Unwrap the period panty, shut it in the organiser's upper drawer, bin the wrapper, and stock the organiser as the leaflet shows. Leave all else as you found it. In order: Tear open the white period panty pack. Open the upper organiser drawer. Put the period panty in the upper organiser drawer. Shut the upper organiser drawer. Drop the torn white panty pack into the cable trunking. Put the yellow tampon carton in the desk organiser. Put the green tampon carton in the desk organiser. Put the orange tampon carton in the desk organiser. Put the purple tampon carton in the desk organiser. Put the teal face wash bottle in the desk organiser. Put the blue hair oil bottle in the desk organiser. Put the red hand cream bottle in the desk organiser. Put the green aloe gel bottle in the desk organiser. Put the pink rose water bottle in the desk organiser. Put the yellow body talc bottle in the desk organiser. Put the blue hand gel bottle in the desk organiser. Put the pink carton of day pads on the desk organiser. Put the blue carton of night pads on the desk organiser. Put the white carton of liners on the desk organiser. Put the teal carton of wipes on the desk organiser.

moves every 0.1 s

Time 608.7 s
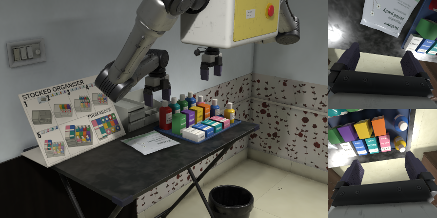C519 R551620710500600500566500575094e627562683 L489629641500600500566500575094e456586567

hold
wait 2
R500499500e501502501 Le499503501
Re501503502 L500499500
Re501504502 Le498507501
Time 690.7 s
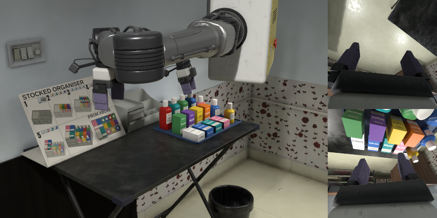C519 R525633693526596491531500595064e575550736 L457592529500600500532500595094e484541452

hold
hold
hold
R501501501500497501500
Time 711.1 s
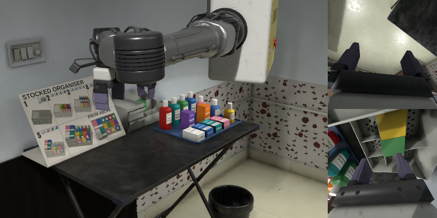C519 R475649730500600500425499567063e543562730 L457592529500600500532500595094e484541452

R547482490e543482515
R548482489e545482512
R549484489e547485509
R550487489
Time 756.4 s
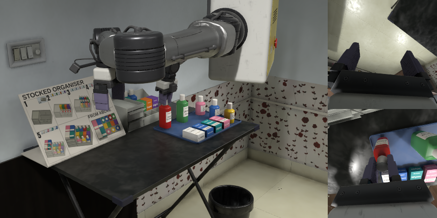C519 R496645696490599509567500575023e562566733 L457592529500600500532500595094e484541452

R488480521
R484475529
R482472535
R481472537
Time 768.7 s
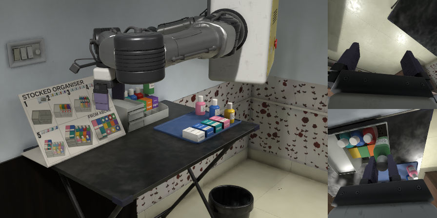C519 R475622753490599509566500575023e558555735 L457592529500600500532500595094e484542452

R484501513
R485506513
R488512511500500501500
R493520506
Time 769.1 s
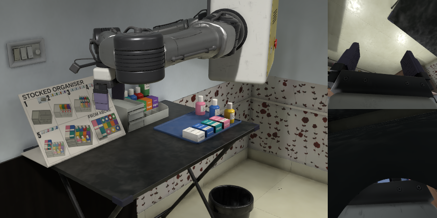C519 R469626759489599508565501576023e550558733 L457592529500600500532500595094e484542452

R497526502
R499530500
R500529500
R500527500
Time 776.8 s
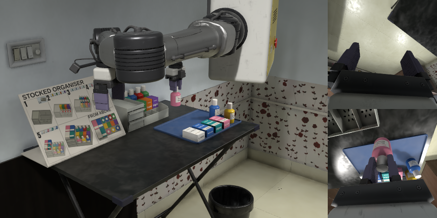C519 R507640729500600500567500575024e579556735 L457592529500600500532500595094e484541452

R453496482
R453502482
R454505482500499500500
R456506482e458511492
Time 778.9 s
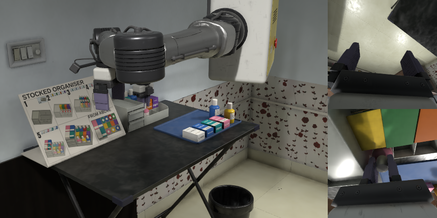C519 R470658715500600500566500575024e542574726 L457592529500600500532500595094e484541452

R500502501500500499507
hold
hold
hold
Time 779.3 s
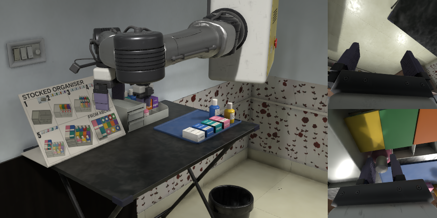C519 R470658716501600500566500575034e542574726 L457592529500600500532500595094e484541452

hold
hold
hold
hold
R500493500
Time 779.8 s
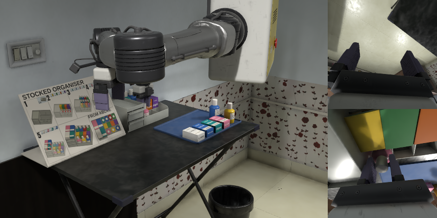C519 R470658716501600500566500575031e542574726 L457592529500600500532500595094e484541452

R502485500
R509478500e512485509
R519475501500500500510e520482512
R533481501e533482514
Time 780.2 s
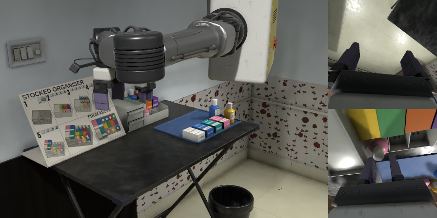C519 R474649716501600500566500575031e547569729 L457592529500600500532500595094e484541452

R545489500
R553496499
R556499499
R556500499
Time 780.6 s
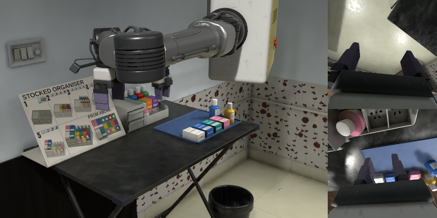C519 R496646715501600500566500575041e566563734 L457592529500600500532500595094e484541452

R555500499
R556500500
R556499500
R555499500500501500500
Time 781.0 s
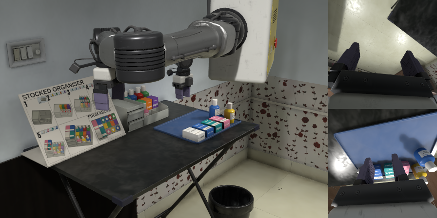C519 R518646715501600500566500575041e586555735 L457592529500600500532500595094e484541452

R555500499
R556500499
R555499500
R555499500
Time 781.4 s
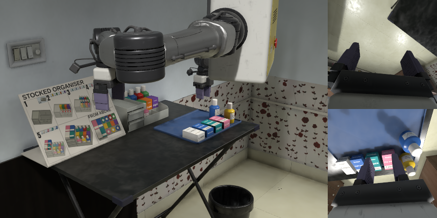C519 R545646714500600500567500575041e602544731 L457592529500600500532500595094e484541452

R555500499e533476487
R553500499e529478486
R548500499
R537500500
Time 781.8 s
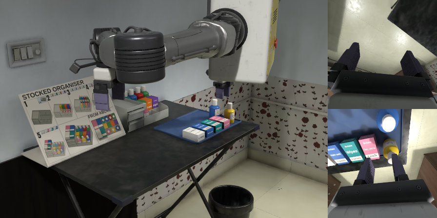C519 R568646714500600500567500575041e614533726 L457592529500600500532500595094e484541452

R524500500
R511500500
R503500500
hold
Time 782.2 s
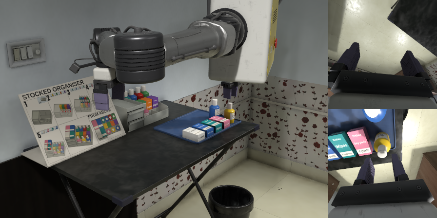C519 R575646714500600500566500575041e617530724 L457592529500600500532500595094e484541452

hold
R500504500
R500508500
R499514500
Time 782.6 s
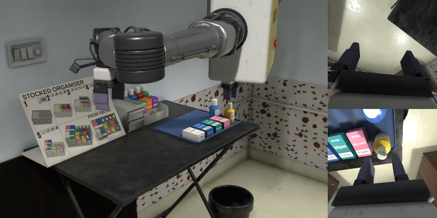C519 R575648714501600500567500575041e616531725 L457592529500600500532500595094e484541452

R499518500
R499519500
R500517500
R500513500
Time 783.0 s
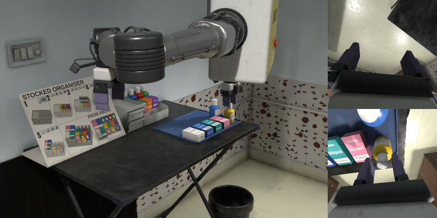C519 R575655714500600500567500575041e611537728 L457592529500600500532500595094e484541452

R501508500
R500503500
hold
R500500501500500500496
hold
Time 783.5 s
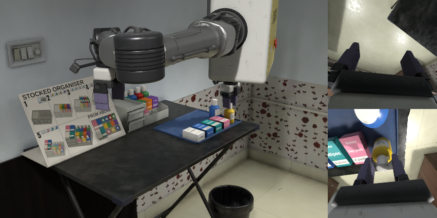C519 R575657714500600500567500575041e610539728 L457592529500600500532500595094e484541452

R500500500500500500496
R500500500500500500496
hold
R500500500500500500496
hold
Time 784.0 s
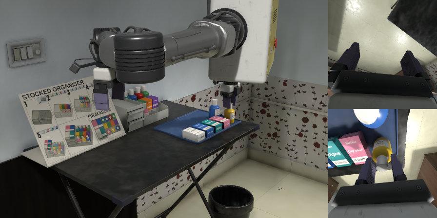C519 R575657714500600500567500575033e610539728 L457592529500600500532500595094e484541452

R500500500500500500496
hold
R500500500500500500496
hold
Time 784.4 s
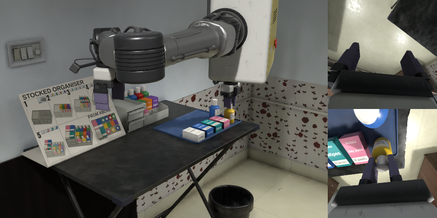C519 R575657714500600500567500575025e610539728 L457592529500600500532500595094e484541452

R500500500500500500496
hold
R500500500500500500496
hold
R500500500500500500496
R500500500500500500505
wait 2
R499495500
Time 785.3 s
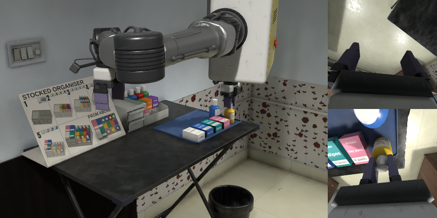C519 R575657714500600500567500575024e610539728 L457592529500600500532500595094e484541452

R497489500
R493478501
R488468502
R483460503e518479489
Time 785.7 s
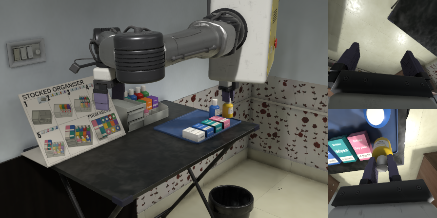C519 R572648714501600500567500575024e614533726 L457592529500600500532500595094e484541452

R479456503e517482488
R474461503
R469469503
R461482504
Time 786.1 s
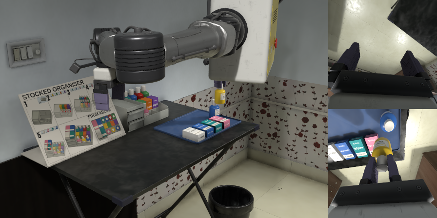C519 R561632716501600500567500575024e618528723 L457592529500600500532500595094e484541452

R455494505
R451503506
R450507506
R450508506
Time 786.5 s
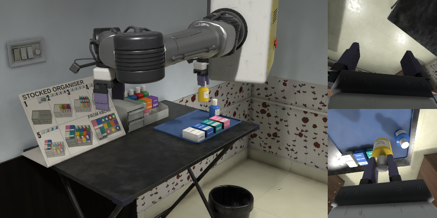C519 R540632718501600499567500575024e606539730 L457592529500600500532500595094e484541452

R450509506
R450509506
R450509506
R450509506
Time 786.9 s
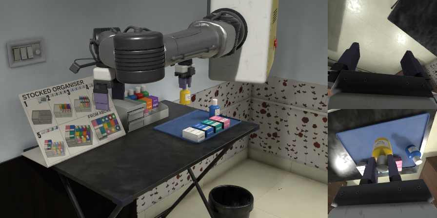C519 R518636721501600499567500575024e589552734 L457592529500600500532500595094e484541452

R450509506e456522502
R450509506e456519500
R450509507e458517498
R453508506
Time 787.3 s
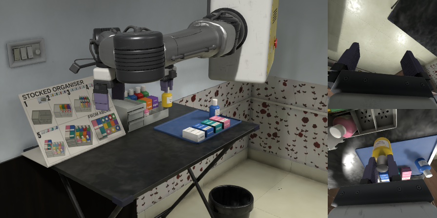C519 R498639724501600499567500575024e570561735 L457592529500600500532500595094e484541452

R458507505
R468506503500499501500
R480504502
R491501502
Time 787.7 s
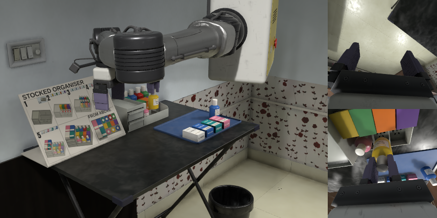C519 R481643725500600499566501575024e557566732 L457592529500600500532500595094e484541452

hold
hold
hold
R500503500
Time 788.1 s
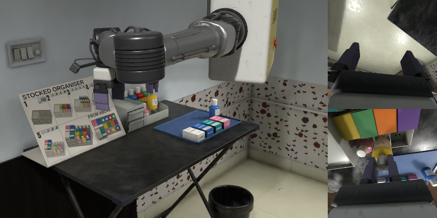C519 R481643726500600499566501575024e557567732 L457592529500600500532500595094e484541452

R499507501
R498514501501500499500
R498519502
R498521501
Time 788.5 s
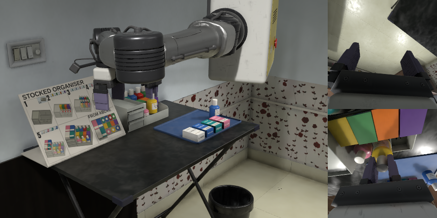C519 R480650727501600500566499575024e554569731 L457592529500600500532500595094e484541452

R499521501
R500519500
R500514500
R500508500
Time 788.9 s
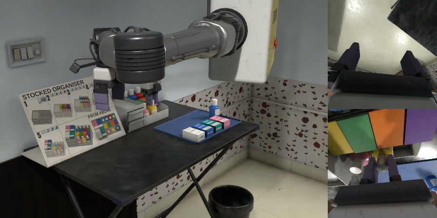C519 R480657726501600500566499575024e552573729 L457592529500600500532500595094e484541452

R500504501500500500510
R500502501500500500507
hold
hold
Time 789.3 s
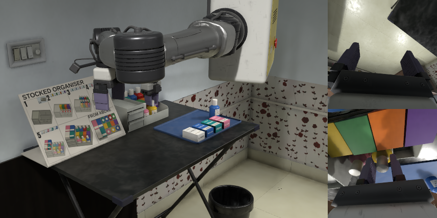C519 R480658727501600500566499575033e552574729 L457592529500600500532500595094e484541452

hold
hold
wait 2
R501494500
R502487500
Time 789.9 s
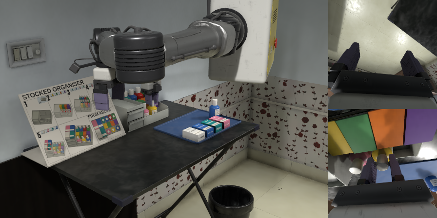C519 R480656726501600500566499575031e552574729 L457592529500600500532500595094e484541452

R510482501
R521481501500501500510
R536486501
R546492501e540481509
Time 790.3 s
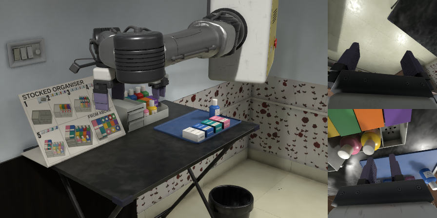C519 R491649727501600501567499575033e562568732 L457592529500600500532500595094e484541452

R552496501e542477508
R554497502
R554498502
R554498502
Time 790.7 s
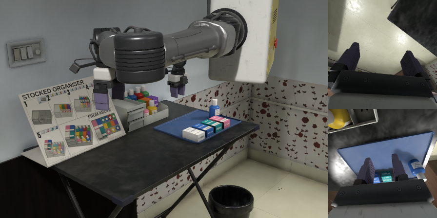C519 R515648727501600501567499575041e581558735 L457592529500600500532500595094e484541452

R554498502
R554497502
R554497502
R553498501
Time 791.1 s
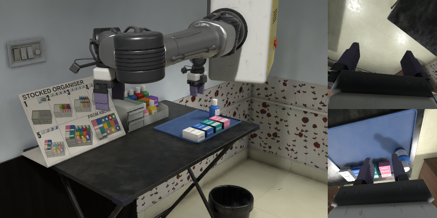C519 R539647728501600500567499575041e597547733 L457592529500600500532500595094e484541452

R551498501
R547498502
R535498502
R523499501
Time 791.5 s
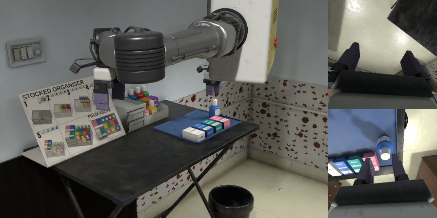C519 R557646729500600500567499575041e608537729 L457592529500600500532500595094e484541452

R511500500
hold
hold
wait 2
R499503500
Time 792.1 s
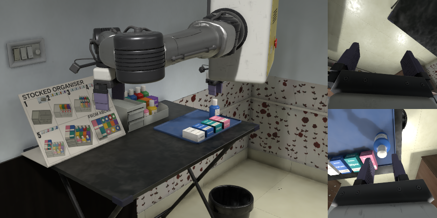C519 R559646729501600500567499575041e609535728 L457592529500600500532500595094e484541452

R499508500
R500515500
R500519500500500501500
R500519500
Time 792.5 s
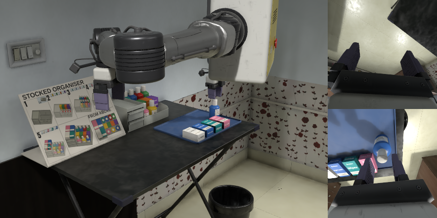C519 R558652729500600500567500575041e606539730 L457592529500600500532500595094e484541452

R500517500
R500512500
R500507500
R500504500
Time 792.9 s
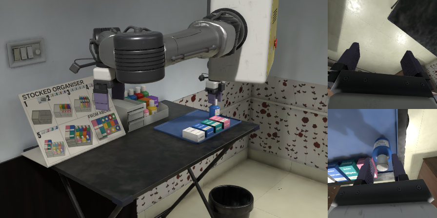C519 R558657729500600500567500575041e603543731 L457592529500600500532500595094e484541452

hold
hold
R500500500499500500496
hold
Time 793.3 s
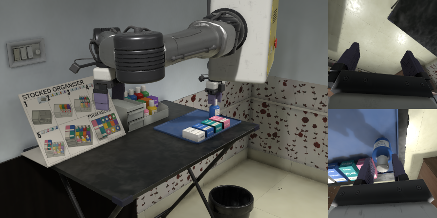C519 R558658729500600500567500575041e603543731 L457592529500600500532500595094e484541452

R500499500500500500496
hold
R500500500
R500500500500500500496
R500500500
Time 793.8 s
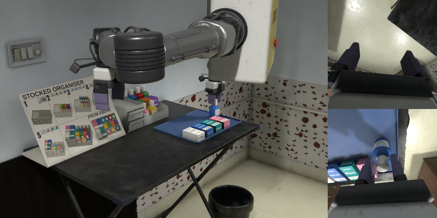C519 R558657729500600500567500575037e603543731 L457592529500600500532500595094e484541452

R500500500500500500496
hold
R500500500500500500496
hold
R500500500500500500496
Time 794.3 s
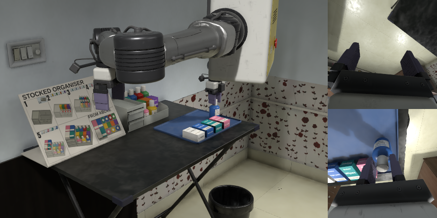C519 R558657729500600500567500575033e603543731 L457592529500600500532500595094e484541452

hold
R500500500500500500496
hold
R500500500500500500496
hold
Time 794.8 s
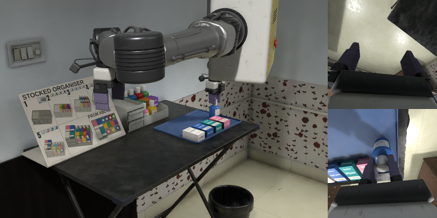C519 R558657729500600500567500575025e603543731 L457592529500600500532500595094e484541452

R500500500500500500496
hold
R500500500500500500496
R500500500500500500505
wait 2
R497497500
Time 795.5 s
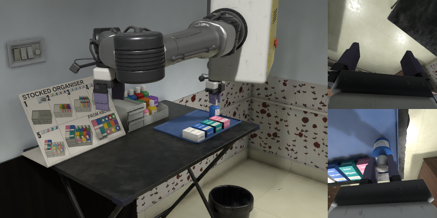C519 R558657729500600500567500574024e603543731 L457592529500600500532500595094e484541452

R492493501
R480488503
R467484504
R457482505
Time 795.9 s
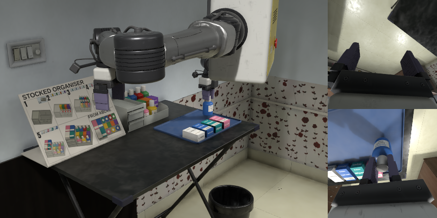C519 R548652730500600500567500575024e602544731 L457592529500600500532500595094e484541452

R452482506
R449482506
R448482506
R449482506
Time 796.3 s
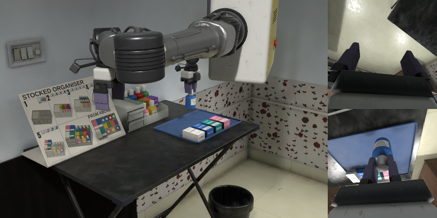C519 R528645732500600499567500574024e594550734 L457592529500600500532500595094e484541452

R449483506e471515504
R449486506e464513504
R448491506e462516502
R451498506e461517500
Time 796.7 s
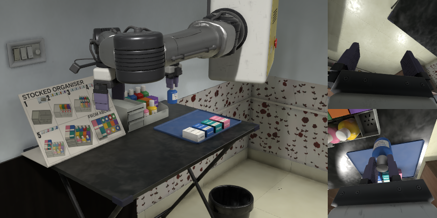C519 R503639735500600499567501574024e579557735 L457592529500600500532500595094e484541452

R457506505e461516498
R468508504e471514497
R481508502
R493505501
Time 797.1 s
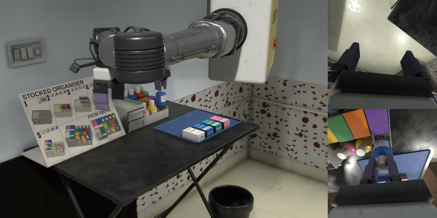C519 R491642737500600499567500575024e566563734 L457592529500600500532500595094e484541452

hold
R500500501
R500500500
hold
R499503500
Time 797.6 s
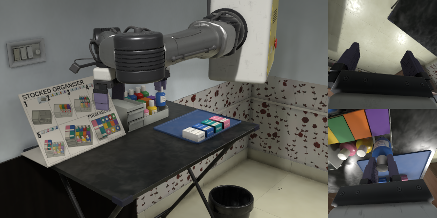C519 R490643737500600500567500574024e565563734 L457592529500600500532500595094e484541452

R498507502
R498513502
R498518501
R499522501
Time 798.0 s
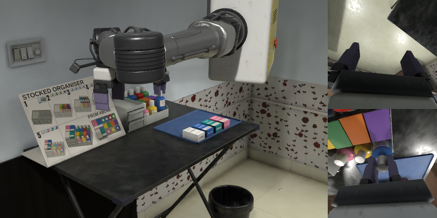C519 R490649737500600499567500574024e563566733 L457592529500600500532500595094e484541452

R499522501
R499519500
R500514500
R500508500
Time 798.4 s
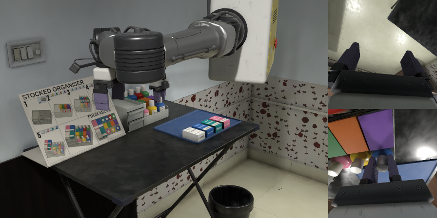C519 R489657737500600500567500575024e560570732 L457592529500600500532500595094e484541452

R500504501500499499510
R500502500500499499507
R500500500500500500500
hold
